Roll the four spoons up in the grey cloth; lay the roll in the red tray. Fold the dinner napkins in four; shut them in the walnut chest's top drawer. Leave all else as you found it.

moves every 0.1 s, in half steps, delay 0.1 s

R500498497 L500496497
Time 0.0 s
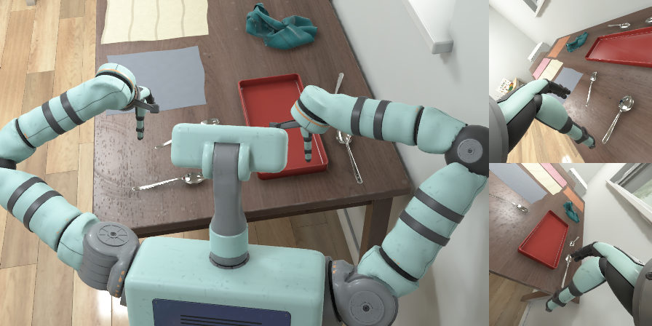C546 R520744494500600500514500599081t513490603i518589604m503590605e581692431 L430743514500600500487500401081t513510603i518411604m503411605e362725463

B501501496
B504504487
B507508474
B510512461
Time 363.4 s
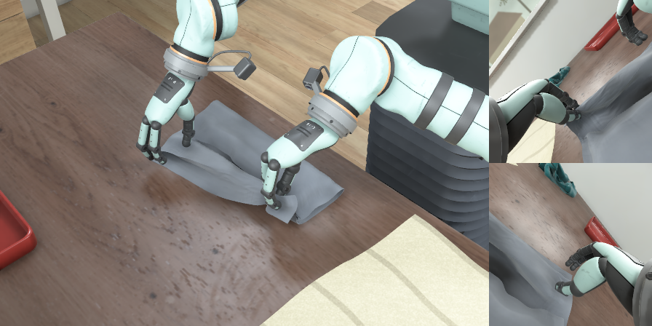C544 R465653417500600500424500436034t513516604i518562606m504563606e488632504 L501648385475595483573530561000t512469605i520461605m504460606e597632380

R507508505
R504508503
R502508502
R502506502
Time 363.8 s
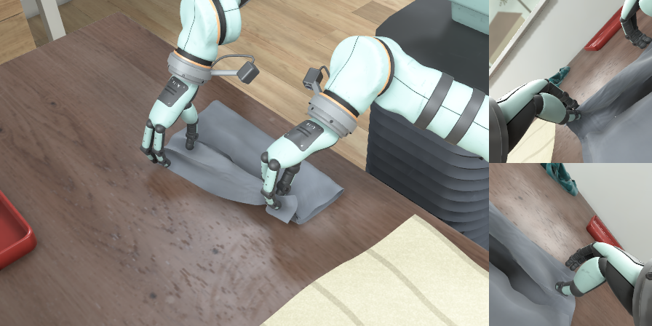C544 R466656418500600500424500436034t513516604i518562606m504563606e488634505 L501648385475595483573530561000t512469605i520461605m504460606e597632380

R502504502
hold
hold
R502502502m499499500
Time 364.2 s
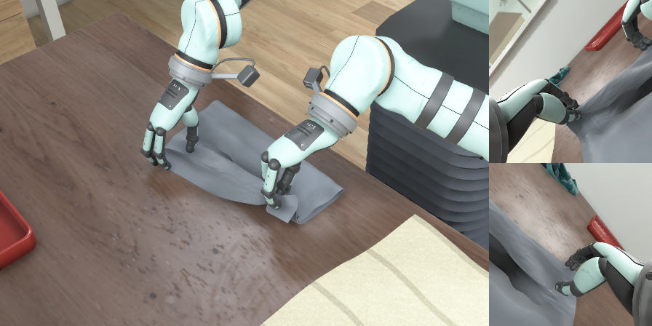C544 R466657418499600500423499436034t513516604i518562606m504563605e488634505 L501648385475595483573530561000t512469605i520461605m504460606e597632380

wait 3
Rt500499501
hold
Rm501500500
hold
hold
Rt500506500i500494500m500495500
R502500504
Ri500494500
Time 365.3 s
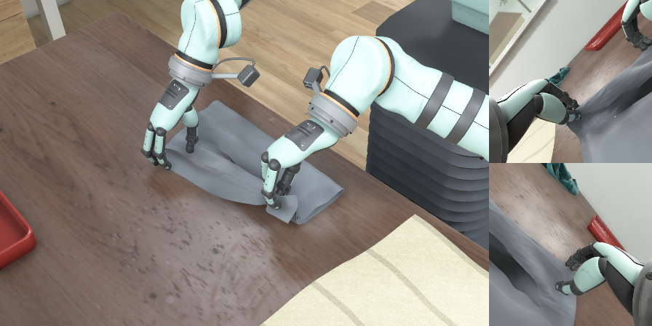C544 R466657418500600500424500436032t512517605i518561606m504562605e488634505 L501648385475595483573530561000t512469605i520461605m504460606e597632380

R500502502t500506500i500494500m500495500
Rt500506500i500494500m500495500
Rt500506499i500494499m500495500
Rt500507499i500494499m500495500
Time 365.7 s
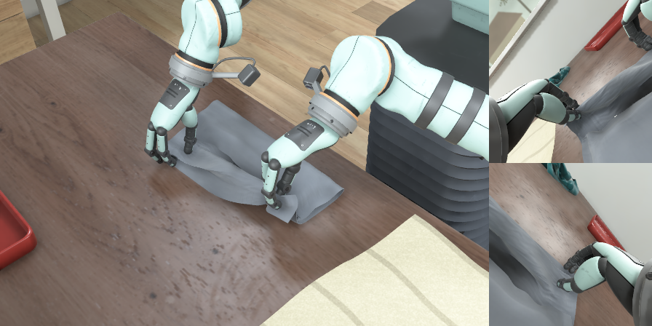C544 R467657418500600500424500436019t512523605i518553606m504555605e488634505 L501648385475595483573530561000t512469605i520461605m504460606e597632380

Rt500507499i500494500m500495500
R500500502m500495500
Rt501505500i500495500m500495500
R502502502t501504500i500494499m500495500
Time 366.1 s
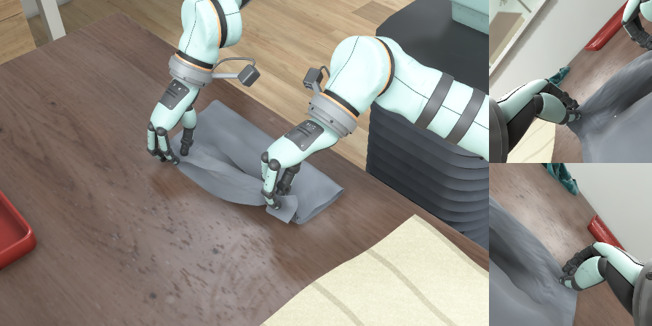C544 R466657418500600500424500436007t512529604i518547606m504549605e488634505 L501648385475595483573530561000t512469605i520461605m504460606e597632380

Rt500504500i500494499m500495500
Rt500506500i500494499m500495500
Rt501506500i500495499m500495500
R500502502t501507500m500494500
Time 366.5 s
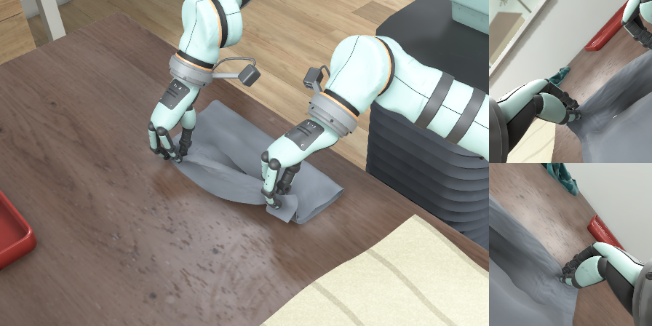C544 R467657418500600500424500436000t512531605i518542605m504544606e488634505 L501648385475595483573530561000t512469605i520461605m504460606e597632380

Rt501507498m500498499
Rt501512496i499494497m500497498
Rt502516494i499491496m500496497
hold
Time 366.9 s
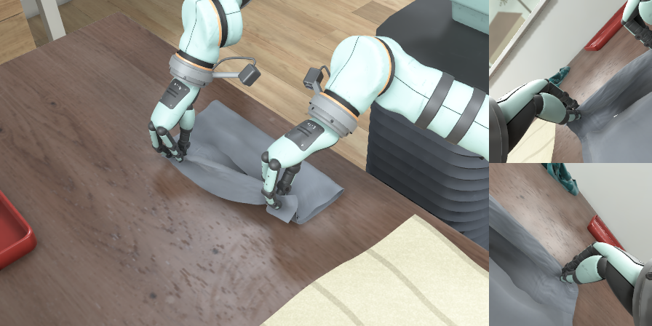C544 R467656418500600500424500436000t512533606i518541605m504540605e488634505 L501648385475595483573530561000t512469605i520461605m504460606e597632380

Rt502514495
R502500504
hold
R502502504
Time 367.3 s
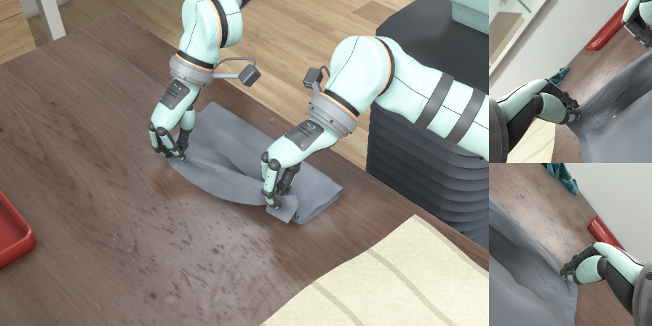C544 R467657418500600500424500436000t511537604i519538604m503540605e488634505 L501648385475595483573530561000t512469605i520461605m504460606e597632380

hold
R503502506
hold
R502502504
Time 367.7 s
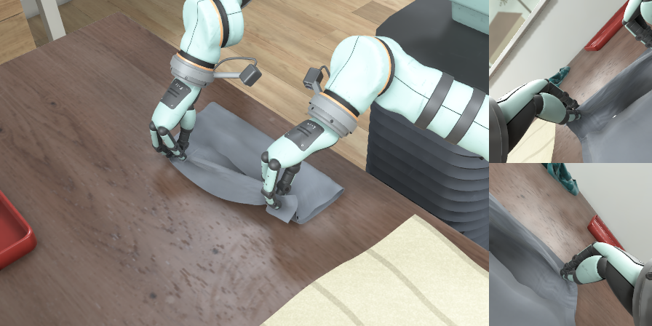C544 R467657418499600500424500435000t511537604i519538604m503540605e488634505 L501648385475595483573530561000t512469605i520461605m504460606e597632380

R504504503
hold
hold
R502502504
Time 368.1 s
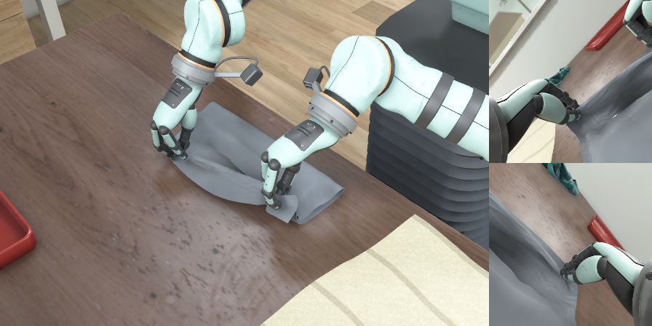C544 R467657419499600500424500435000t511538604i519538604m503540605e488635505 L501648385475595483573530561000t512469605i520461605m504460606e597632380

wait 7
R502502504t503513495i497493497m501495498
R502500504t503514495
R502498504498500502500i498492497
R502496504i499492496
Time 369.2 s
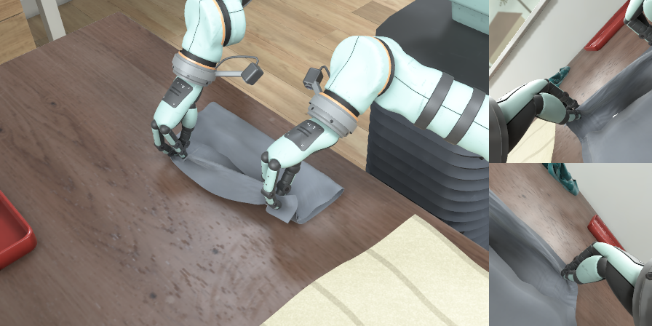C544 R467657419499600500424499436000t510538604i517538604m503541606e488635506 L501648385475595483573530561000t512469605i520461605m504460606e597632380

R504492503498500502500m501494497
R505490505498500502500
R505490505496500502500
R504488503496500502500
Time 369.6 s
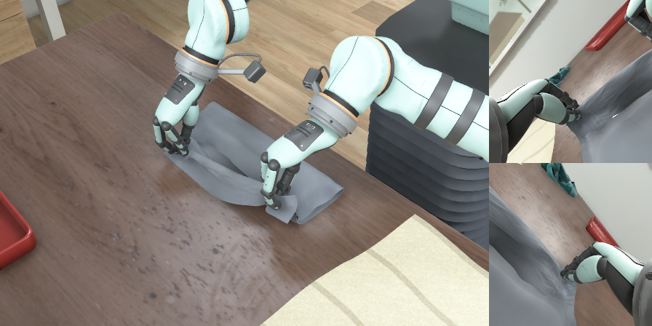C544 R468656420497600498424497435000t510538604i517537604m503541606e488635507 L501648385475595483573530561000t512469605i520461605m504460606e597632380

R502488504498500502500
R502490504498500502500
R502492504498500502500
R502494502498500502500
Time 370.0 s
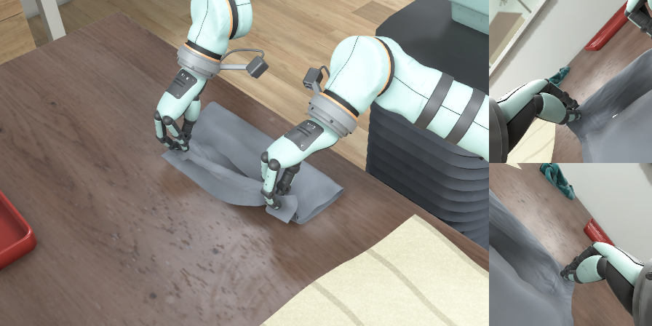C544 R468654420496600496424494435000t510538604i517537604m503541606e488635508 L501648385475595483573530561000t512469605i520461605m504460606e597632380

R502496502
hold
Rt503499500i500505502m500501499
Rt502498500i501505502m500501500
Rt502504499i501499500m500497499
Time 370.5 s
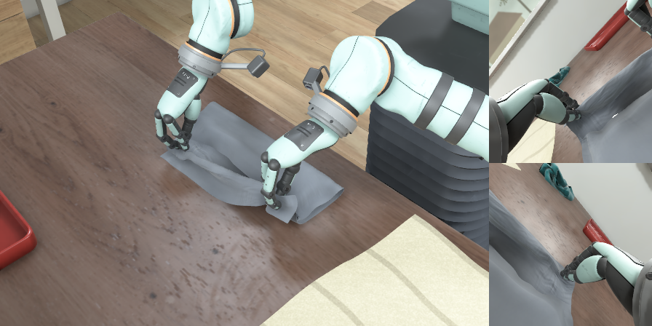C544 R468654420495600496424493436000t510538604i517537604m503542606e488635508 L501648385475595483573530561000t512469605i520461605m504460606e597632380

Rt503509497i500493497m500494498
Rt504514495i498490496m501492497
hold
hold
